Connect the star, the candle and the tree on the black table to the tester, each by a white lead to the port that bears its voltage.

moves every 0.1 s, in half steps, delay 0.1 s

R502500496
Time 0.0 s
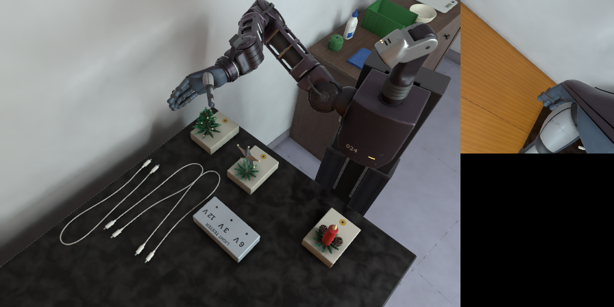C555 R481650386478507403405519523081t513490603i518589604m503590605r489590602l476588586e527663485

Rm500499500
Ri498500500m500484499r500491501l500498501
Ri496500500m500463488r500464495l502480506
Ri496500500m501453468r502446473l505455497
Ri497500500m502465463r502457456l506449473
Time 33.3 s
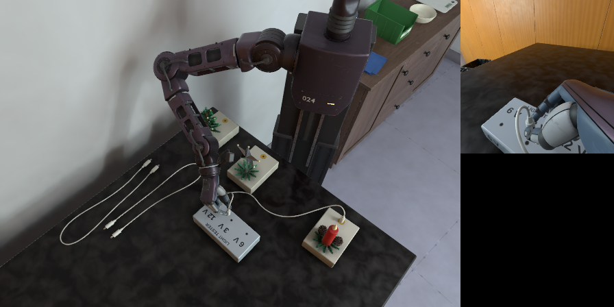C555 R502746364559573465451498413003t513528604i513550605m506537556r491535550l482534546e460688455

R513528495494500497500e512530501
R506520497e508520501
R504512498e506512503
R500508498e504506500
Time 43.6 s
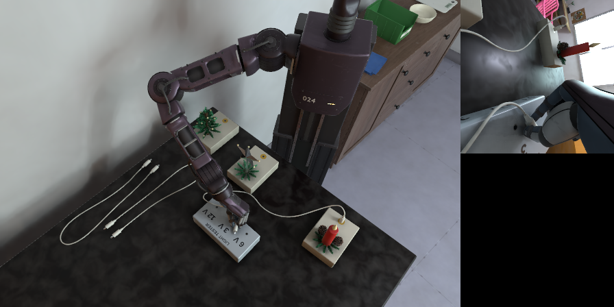C555 R509756358489583445598500479002t513529605i513549606m505537558r492534551l482534546e459683430

R504512502463500509500
R502512502465500509500
R502512502467500509500
R500512500473500508500
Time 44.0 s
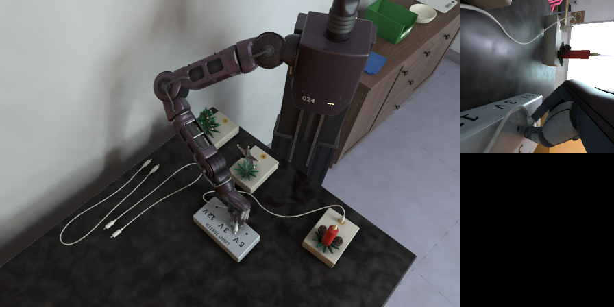C555 R509756358485568428598500480002t512528605i513549606m505537558r492534552l482534547e462694442

R500510500484502504500
hold
hold
hold
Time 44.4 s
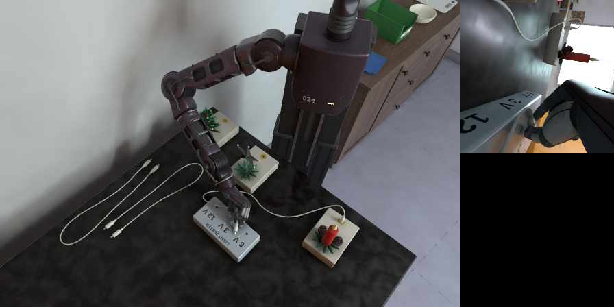C555 R509757359484560422598500479002t512528605i513549606m505537558r492534552l482534547e464698447

Rt503511497i501493498
Rt504515495i502490497m500500498r499500498l500500499
Rl500500498
R500502496t504513496m500500497r500500498
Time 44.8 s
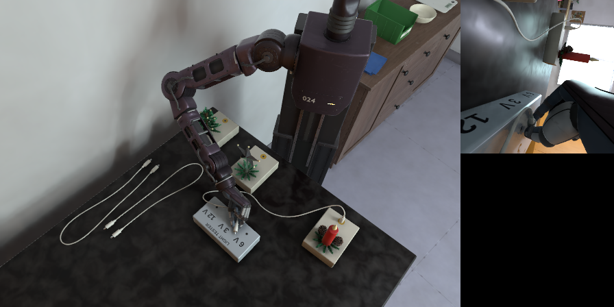C555 R509757359484560422598500479001t512530605i513550606m505537557r492534551l482534546e464698447

R500478496r500501498l501501498
R500450496
R498430500505504492500t502510497i501490497m500500498r500501498l500501498
R494432503511510485500t500507498i500493498m500501498
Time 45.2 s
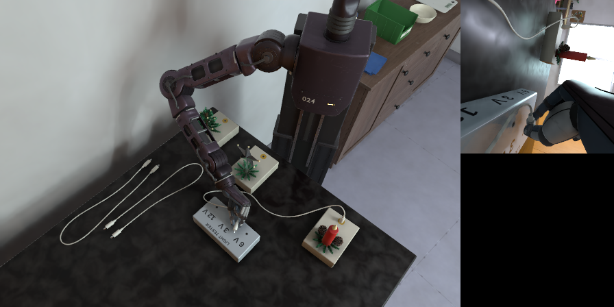C555 R508749358484562423598499478000t514531605i514550606m505537555r492535548l482535544e461693447

R489450505516516477500t500506498i500494498m500501500r500500501l500500501
R487468505517520473500m500500502
R487482505519520472500r500500502
R488490503519520472500t500507498l500499501
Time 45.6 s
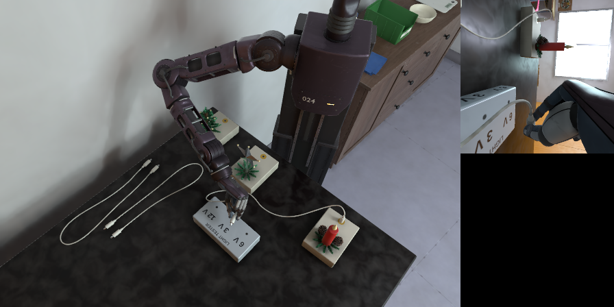C555 R506742360486571431593487467001t514530605i513551606m506537555r492535549l482535544e458686448

R490494503519520472500
R490496501519520472500
R492496501517520471500
R494498501517522471500
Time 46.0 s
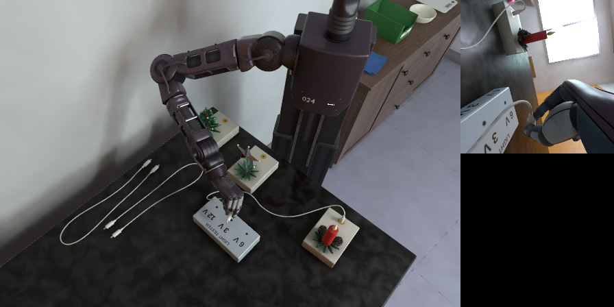C555 R503741360493582443584474452001t514530605i513551606m506537556r492535550l482534545e458683449

R496500502519522472500
R496500502519520474500
R494500499517520473500
R496500500517522471500
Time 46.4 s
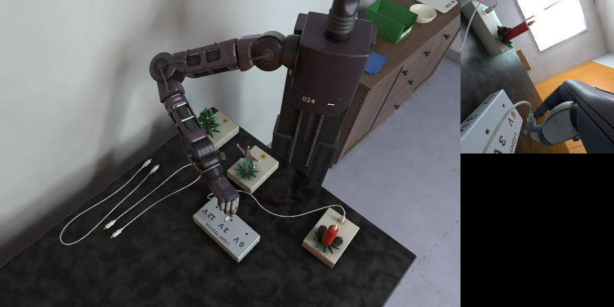C555 R502741361502589454570466437001t514530605i513551606m506537556r492535550l482534545e457682449

R498500500517522471500
R498500500517522473500
R498498498517522473500
R500500500517522471500
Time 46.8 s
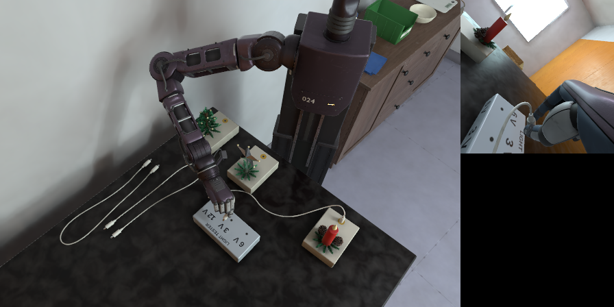C555 R501741361515592465549462422001t514530605i513551606m506537556r492535550l482534545e458683450

R500500498517522471500
R500500500519522474500
R500498500519522474500
R500498500517522473500t499507498i501493498m500500501r500499501l501500501
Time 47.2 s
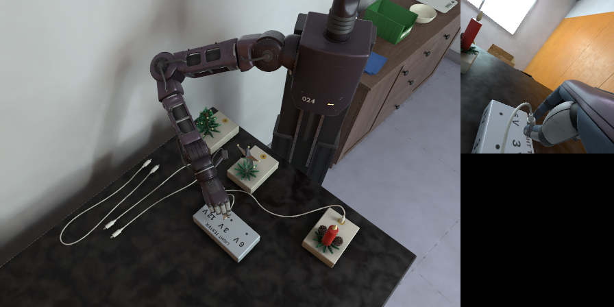C555 R501741362529592473529465411001t514530605i513551606m506537556r492535550l482534545e458683450

R502498500517524473500
R502498500517524473500
R502498500519522474500
R500498500517522473500
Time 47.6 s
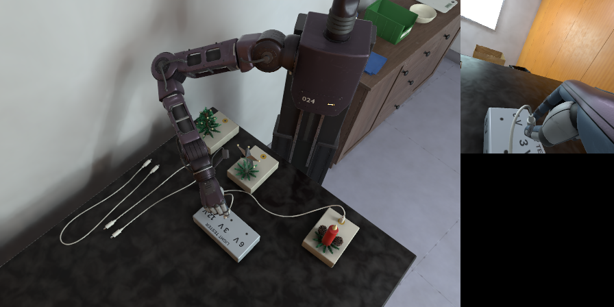C555 R501741362540589477510471405001t513530605i513551606m506537557r492534551l482534546e458685451

R500498502519524474500
R500500504518524476500
R502500504518522476500
R502502504516522475500
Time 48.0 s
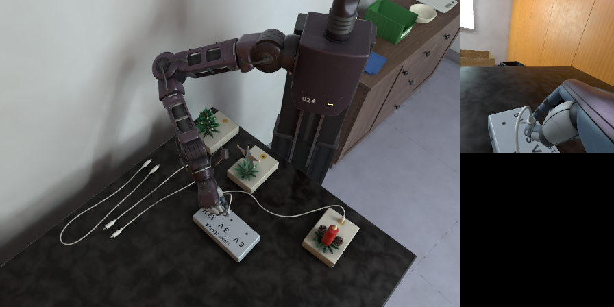C555 R501740362554582481488485402001t512530605i513551606m506537557r492534551l482534546e459686453

R500504504516520477500
R500508504514516481500
R500516504511512487500
R500522502509510491500
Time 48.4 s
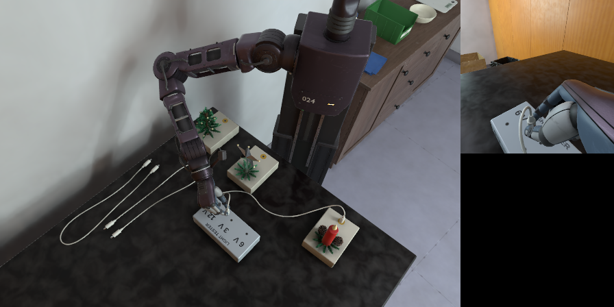C555 R500742363563575481475497403001t512530605i513551606m506537557r492534551l482534546e459687453

R502516502
hold
hold
hold
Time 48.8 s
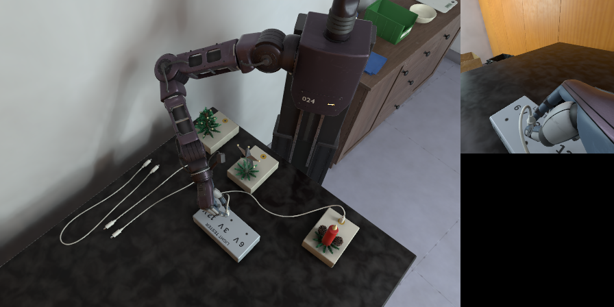C555 R500744364564575481472500404001t512530605i513551606m506537557r492534551l482534546e460688454

R512512499496500500500
R520526498492500501500
R520532500492500501500
R516528500494500501500
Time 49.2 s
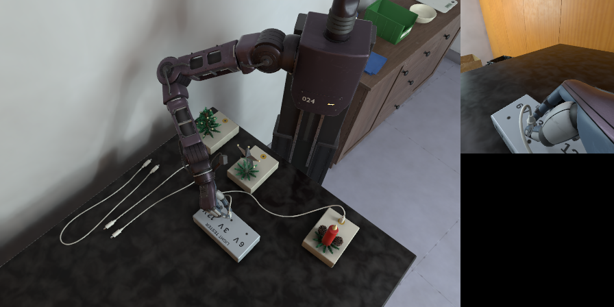C555 R503749363564574478472496404001t512530605i513551606m506537557r492534551l482534546e462693454

R510518499
R504512498
R502508500
R502506500
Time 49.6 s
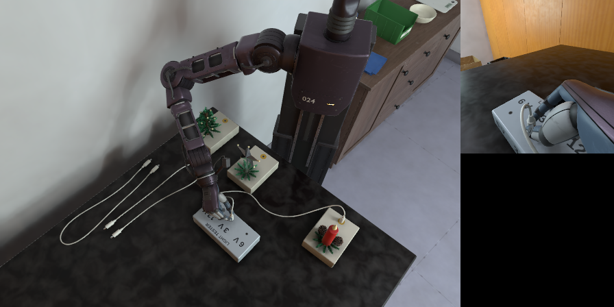C555 R504751363564574477472495404001t513530605i513551606m506537557r492534551l482534546e463695454

R502504500
hold
Rt501507498
Rt501508498i501492498l500500499
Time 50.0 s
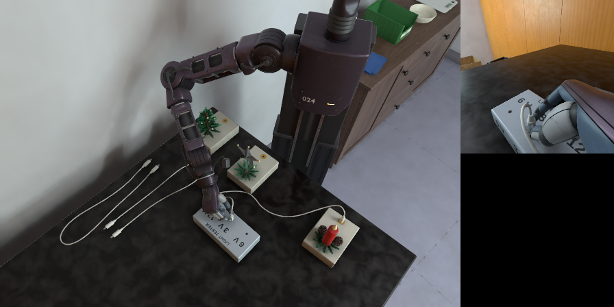C555 R503751363564574477472495404001t513530605i513551606m506537557r492534551l482534546e463695454

Rt501509497i501491497m500500499r500501499
R504502500t502514495i503486495r500501498l500501499
Rt502520491i504479491m500500498l500501499
R504504500t502522490i504478490m500500498r500501498l500501498
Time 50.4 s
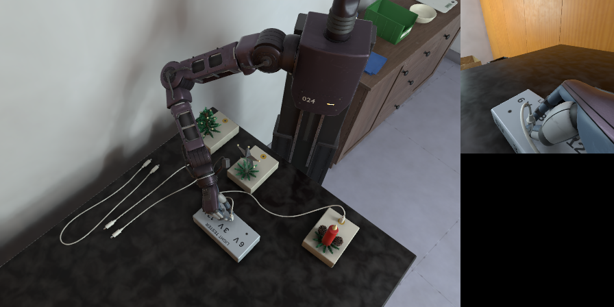C555 R504752363564574478472495404000t514531604i514550606m506537556r492535549l482534545e463695454

R504508500m500500498
R504510500i504478491m500501498
R504512500t502520491r500500499
R504514500
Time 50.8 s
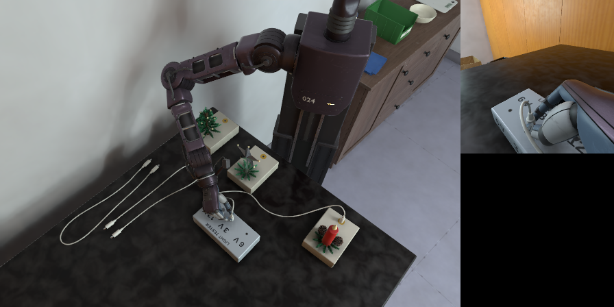C555 R504752363564574477472494404000t515533604i513551606m506538553r492536548l482535543e463696454

R504516502
R504518502
R506520505t499519492i504476490
R506518503
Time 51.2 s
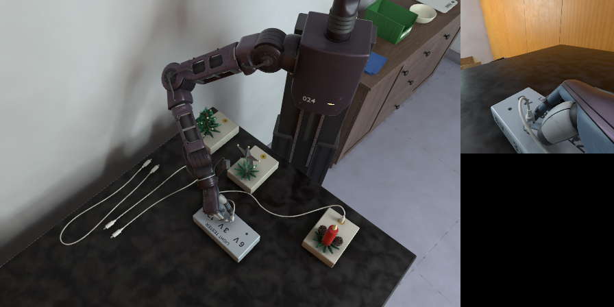C555 R504754363564573477472494404000t518534603i513552606m506538553r492536547l482535543e464696454

R504516502
hold
hold
R504514504
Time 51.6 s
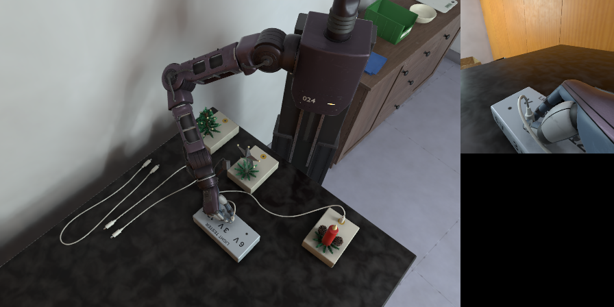C555 R504754363564573476472494404000t519535603i513552606m506538553r492536547l482535543e464697453

Rt497520491i505472487
R504516504t498522489i506469485
R501516506t498523488i507468484
R503518506i506468484
R503518506
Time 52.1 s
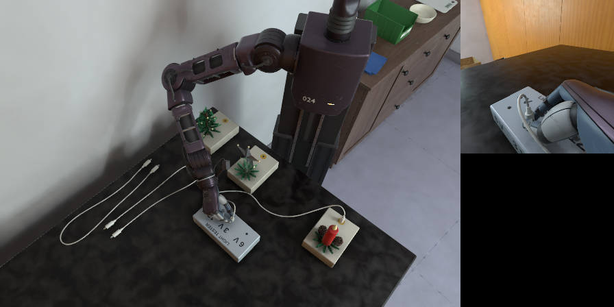C555 R503755364564573476472493404000t521537602i513552606m506538553r492536547l482535543e463696453

hold
hold
hold
R506508505t494517492i506471487
R506504503t494515493i505473488
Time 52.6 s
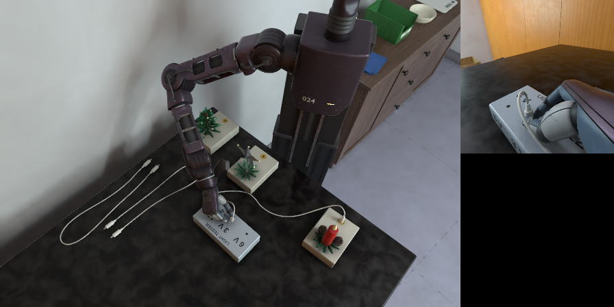C555 R503755364564573476472494404000t522537602i513552607m506538553r492536547l482535543e463696453

R504502502t494513494i505475489
R504498500t493512495i504476490
R504496500i504477491
R506494501t494512495i504478491
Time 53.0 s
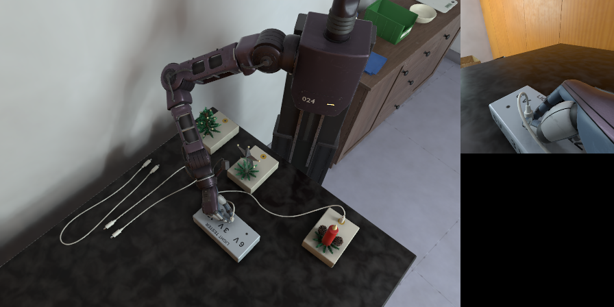C555 R503754364564574477472495404000t521535603i514552607m506538553r492536547l482535543e463696453

Rt494512495
R504496500t494508497i502484494
Rt495504499i502488497
hold
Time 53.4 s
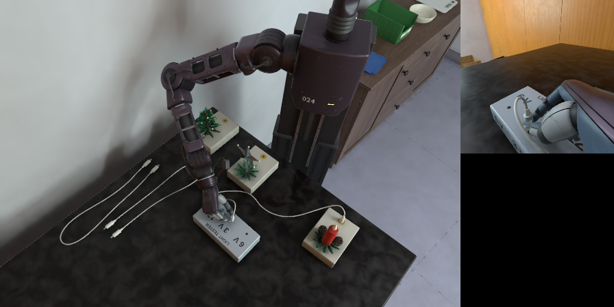C555 R503754364564574478472495404000t517533604i513551606m506538553r492536547l482535543e463696454

Rt497506498i502490497m500499501r499500501
Rt500507497l500500501
R504498500
R504496500
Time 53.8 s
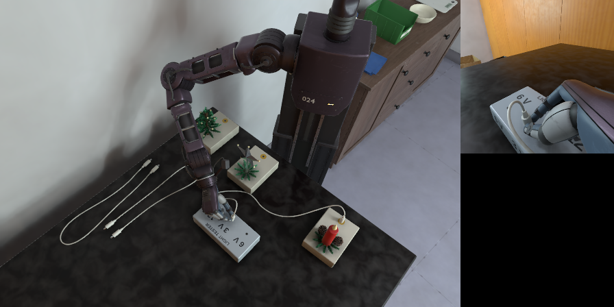C555 R503754364564574478472495404000t515533604i514548606m506537554r491536548l482535544e463695454

Rt501506498i500494498m500500501
Rt499504499i501494498
Rt499502499i501495498
hold
Rt499500502i500498501m500499508r501498507l501498506
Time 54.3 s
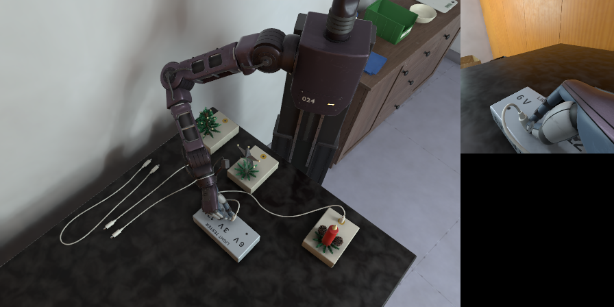C555 R503753364564574478472495404000t514535603i514545605m506537555r491536548l481535544e463695454

R502500500t499500502
R498502500t499501501i500497500
R498506500t500504499i501494498
R498508500t500512496i502487495m500501498r500500499l500500499
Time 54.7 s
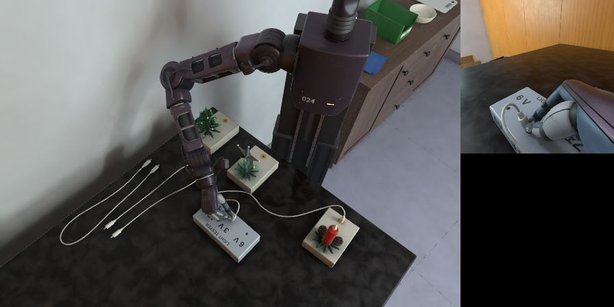C555 R502754364564574478472495404000t513534605i514544606m506536562r492534555l482533550e463695453

R498508500t502519492i504480491m500500497r500500497l500500498
R500508500t502522490i504478489
R504508500m500500497r500500498l501500498
R506508501m500500497r500500498l501501498
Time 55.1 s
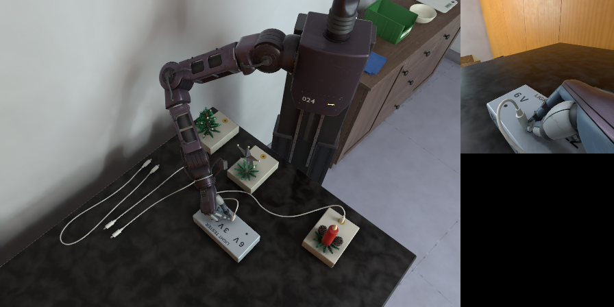C555 R502755364564574478472495404000t511536604i514542605m506536559r492534552l482533548e462695453

Rr500500498
Rt504517492i503481491m500500497r500500498l500500498
Rt503511496i502487495r500500498l500500498
R504498500t503506498i501492497m500501499r499501499
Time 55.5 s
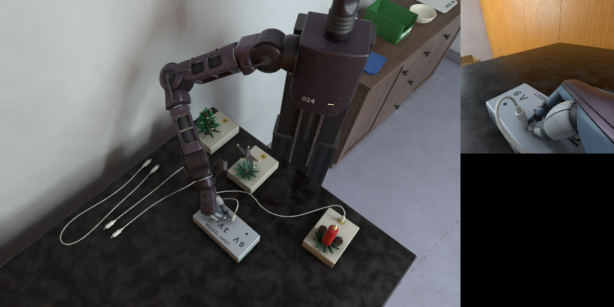C555 R502756364564574478472495404000t511536604i514542605m506536555r492534550l482533545e463695453

Rt503508497i502491496l500501500
Rt502507498i502494498m500500502r500501501l500500501
R504500498t501503499i501500500m500500503r500500502l500500502
Rt501510497i501493497
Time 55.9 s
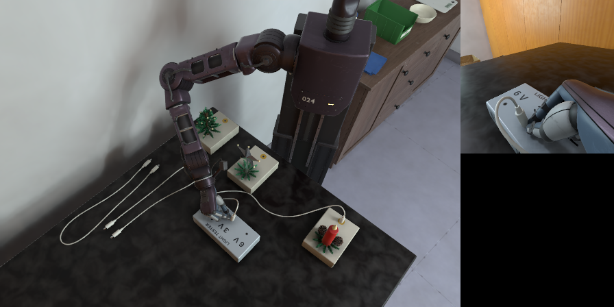C555 R501756364564574478472495404000t512534605i516541605m506537557r492535551l482534546e462695453

Rt500502499i499502500
Rt501506497i500496498m500500502r500500502l500500501
Rt500501499i499503500m500500501r500500501
Rt501503499i500502500m500500502r500500502l500499502
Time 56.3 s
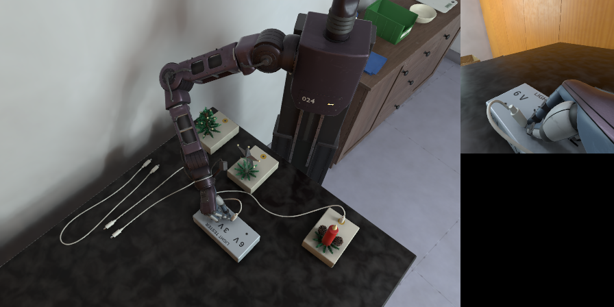C555 R502756364564574478472495404000t511533604i515541605m506537559r492534552l482534547e463695452

Rt501505499i500501500
Ri500499500
Ri500500499
Rt501505498
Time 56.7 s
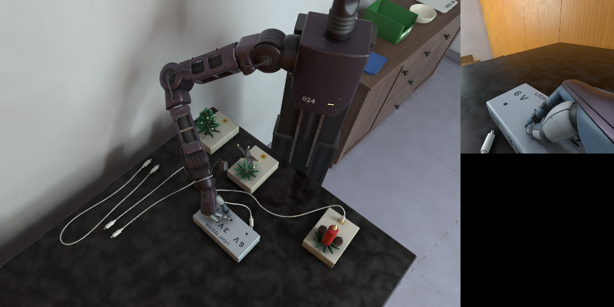C555 R502756364564574478472495404000t511533605i515542605m506537560r492534554l482533549e463695452

Rt501506498i501497499m500500499r500500499l501501499
R504492502496496504500t501503499i501501500
R504484504489492509500t501494500i500510501m500500501r500500501l501500500
R505480507483488514500t500486500i498518501m500500502l500500501
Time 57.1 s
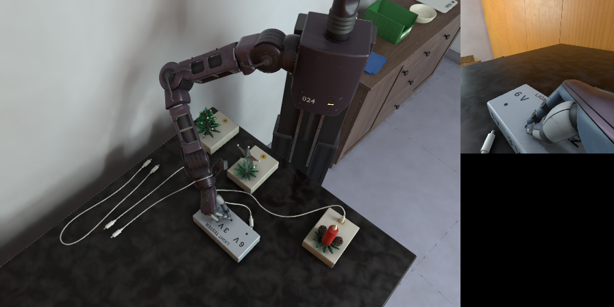C555 R502754364561575476476489404000t512531604i516545606m506537561r492534554l483533548e462693453

R507482509478484518500t500485500i498520501
R507486509476480520500i498512499r500500501l500500501
R505488509474480522500t501496500
R505490509474480522500i499500499
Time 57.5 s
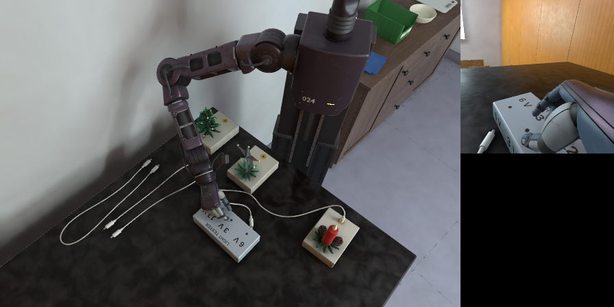C555 R502751366554579470491470405018t512518604i513560606m506537562r492534555l482533549e460690453

R507492511476478522500
R507492509476476522500
R507494507476476522500t500501500
R507496507478476520500
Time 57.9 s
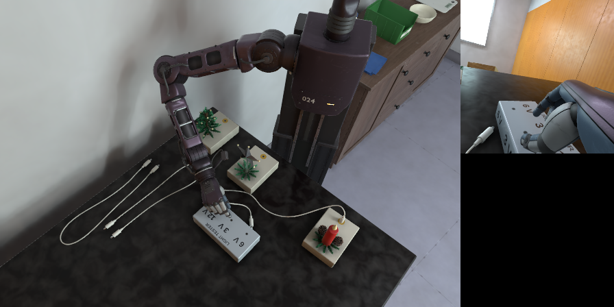C555 R503750367547581465512455412017t512519604i513560605m506537562r492534555l482533550e459686452

R507496507478476520500i500499500
R507496507478476522500
R509498507478476522500
R510500505480476522500
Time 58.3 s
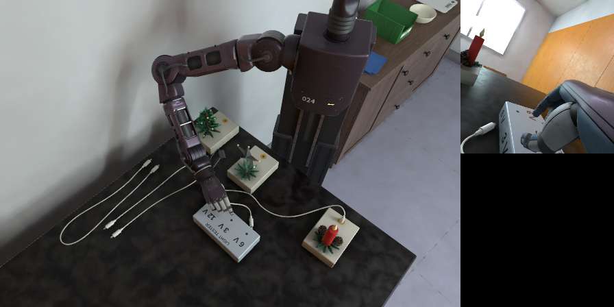C555 R503750369541582460531446422016t513519604i513559605m506537562r492534555l482533550e458685451

R510500505480476522500
R510500503480476522500
R510500503480476522500
R512502503482476524500
